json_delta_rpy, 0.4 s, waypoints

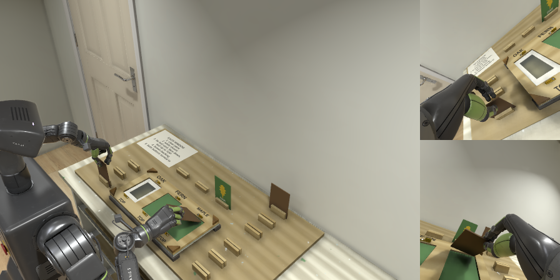R 438 -115 989, 81 6 -58, 58 -19 79, 0, tips 16 39 125, 24 51 126, 7 53 125, -10 43 56, -22 42 51. L 402 343 984, 1 1 -100, -100 0 -1, 14, tips 16 -31 125, 24 -60 126, 6 -60 126, -10 -40 66, -21 -39 59. Base. Camera -119 -916 1977, 55 61 -57, 74 -67 -2

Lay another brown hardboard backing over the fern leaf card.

{"right": {"position": {"x": 0.4, "y": -8.5, "z": -6.0}, "rotation": {"roll": 0.1, "pitch": -0.1, "yaw": -0.1}, "thumb": {"thumb_x": 3.5, "thumb_y": 13.3, "thumb_z": -5.0}, "index": {"index_x": -2.4, "index_y": -7.8, "index_z": -2.9}, "middle": {"middle_x": -0.8, "middle_y": -6.5, "middle_z": -3.1}, "ring": {"ring_x": -0.2, "ring_y": 0.2, "ring_z": -0.1}, "little": {"little_x": 0.4, "little_y": 0.0, "little_z": -0.1}}, "left": {"position": {"x": 0.0, "y": 0.0, "z": -2.0}, "rotation": {"roll": -0.1, "pitch": -0.2, "yaw": -0.5}, "grip": 0.00, "thumb": {"thumb_x": -0.1, "thumb_y": -7.9, "thumb_z": 0.0}, "index": {"index_x": 0.1, "index_y": 9.0, "index_z": 0.1}, "middle": {"middle_x": 0.0, "middle_y": 9.0, "middle_z": 0.0}, "little": {"little_x": 0.2, "little_y": 0.1, "little_z": 0.0}}, "base": {"forward": -0.4, "left": 0.0, "turn_left": 0.0}}
